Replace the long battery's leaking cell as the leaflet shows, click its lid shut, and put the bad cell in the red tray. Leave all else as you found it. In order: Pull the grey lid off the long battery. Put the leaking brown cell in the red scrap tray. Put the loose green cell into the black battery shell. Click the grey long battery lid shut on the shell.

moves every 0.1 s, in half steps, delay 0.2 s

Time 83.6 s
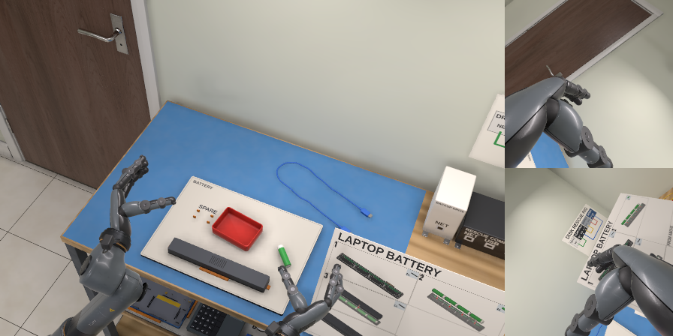C551 R536782408496491600599509505096t517487622i529606624m506607625r482607621e506851300 L453751444580487558559509420096t517513622i529394624m506393625r482393621e388837380

hold
R500496500 L500496500
R500486500e500488500 L500486500e500488500
R500474500e500472498 L500474500e498474498
R500462498e500462498 L500462498e498462498
R498454498e500458504 L500454498e502458502
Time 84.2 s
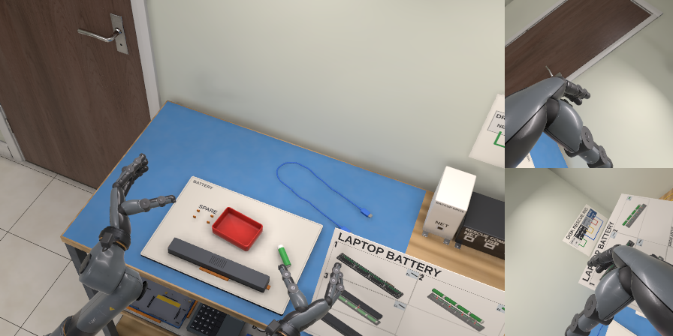C551 R536779408496491600599509505096t517487622i529606624m506607625r482607621e506848301 L453747445580487558559509420096t517513622i529394624m506393625r482393621e389834380

R500448500e503456508 L500448500e507454505
R500450500e503456506 L500450502e505454506
R500456500e500458502 L500458500e500458502
R500460500e500460500 L500460498e500460500
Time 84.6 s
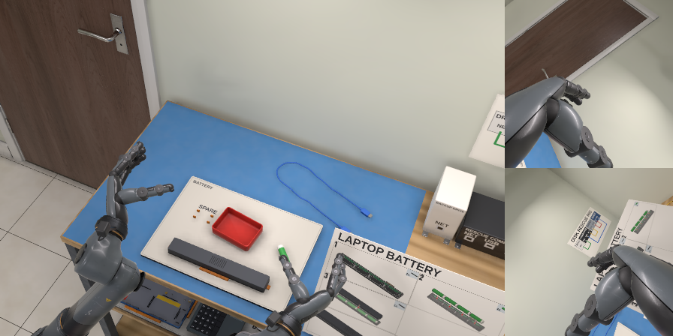C551 R536768408496491600599509505096t517487622i529606624m506607625r482607621e507839302 L453737445580487558559509420096t517513622i529394624m506393625r482393621e389824381

R500462500e500460498 L500462498e498462498
R500462500e500460498 L500462500e498462498
R500462500e498460498 L500460500e500460500
R500460500e498460498 L498460500e500460500
